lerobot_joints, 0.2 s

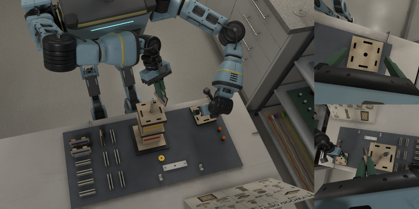R joints 137 -1 -103 106 79 -72 -84, 429 104 329, 49 12 -86, 27 -96 2, 6. L joints 100 48 -109 81 -82 83 -152, 434 357 65, -42 4 -90, 7 100 1, 110. Torso joints 447. Base. Camera 984 -207 1250, -47 25 -84, 38 92 7
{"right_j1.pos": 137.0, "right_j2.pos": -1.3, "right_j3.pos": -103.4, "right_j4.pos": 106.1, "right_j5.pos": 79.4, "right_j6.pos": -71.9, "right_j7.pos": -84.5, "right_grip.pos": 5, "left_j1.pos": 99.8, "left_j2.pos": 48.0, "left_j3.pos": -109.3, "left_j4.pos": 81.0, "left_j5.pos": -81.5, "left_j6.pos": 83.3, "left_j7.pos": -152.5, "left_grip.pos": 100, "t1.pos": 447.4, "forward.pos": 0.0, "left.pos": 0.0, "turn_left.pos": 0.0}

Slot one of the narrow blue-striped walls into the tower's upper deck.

{"right_j1.pos": 137.2, "right_j2.pos": -3.6, "right_j3.pos": -104.5, "right_j4.pos": 103.2, "right_j5.pos": 79.2, "right_j6.pos": -75.1, "right_j7.pos": -77.3, "right_grip.pos": 0, "left_j1.pos": 99.7, "left_j2.pos": 47.9, "left_j3.pos": -109.3, "left_j4.pos": 80.9, "left_j5.pos": -81.5, "left_j6.pos": 83.2, "left_j7.pos": -152.5, "left_grip.pos": 100, "t1.pos": 448.2, "forward.pos": 0.0, "left.pos": 0.0, "turn_left.pos": 0.0}
